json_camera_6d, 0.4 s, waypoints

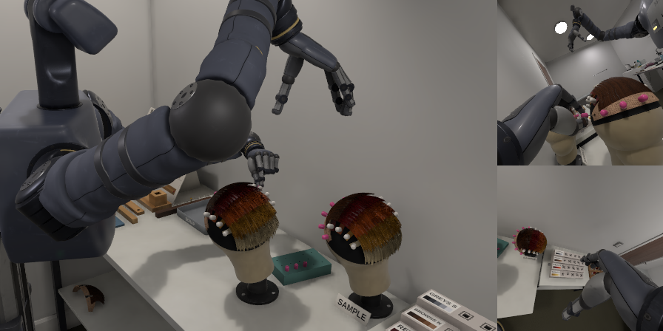R 108 -102 921, -3 93 36, 98 -4 20, 96, tips 15 -12 123, 21 106 124, 4 106 125, -13 107 122, -28 104 102. L 33 52 1433, 8 88 -47, -30 47 83, 0, tips 15 -36 125, 17 -57 126, 7 -45 63, -10 -43 56, -22 -42 51. Base. Camera 849, 3 -93 -36
{"right": {"position": [0.108, -0.102, 0.921], "rotation": [-0.206, -0.356, 0.911, 0.978, -0.045, 0.203], "gripper": 0.096, "thumb": [0.015, -0.012, 0.123], "index": [0.021, 0.106, 0.124], "middle": [0.004, 0.106, 0.125], "ring": [-0.013, 0.107, 0.122], "little": [-0.028, 0.104, 0.102]}, "left": {"position": [0.033, 0.052, 1.433], "rotation": [-0.952, -0.077, -0.295, -0.295, 0.474, 0.830], "gripper": 0.000, "thumb": [0.015, -0.036, 0.125], "index": [0.017, -0.057, 0.126], "middle": [0.007, -0.045, 0.063], "ring": [-0.010, -0.043, 0.056], "little": [-0.022, -0.042, 0.051]}, "base": [0.000, 0.000, 0.000]}

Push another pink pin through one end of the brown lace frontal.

{"right": {"position": [0.108, -0.102, 0.920], "rotation": [-0.206, -0.356, 0.911, 0.978, -0.045, 0.203], "gripper": 0.096, "thumb": [0.015, -0.012, 0.123], "index": [0.021, 0.106, 0.124], "middle": [0.004, 0.106, 0.125], "ring": [-0.013, 0.107, 0.122], "little": [-0.028, 0.104, 0.102]}, "left": {"position": [0.025, 0.064, 1.426], "rotation": [-0.953, -0.077, -0.294, -0.295, 0.473, 0.830], "gripper": 0.000, "thumb": [0.020, -0.065, 0.112], "index": [0.021, -0.029, 0.112], "middle": [0.007, -0.045, 0.063], "ring": [-0.011, -0.042, 0.057], "little": [-0.022, -0.042, 0.052]}, "base": [0.000, 0.000, 0.001]}
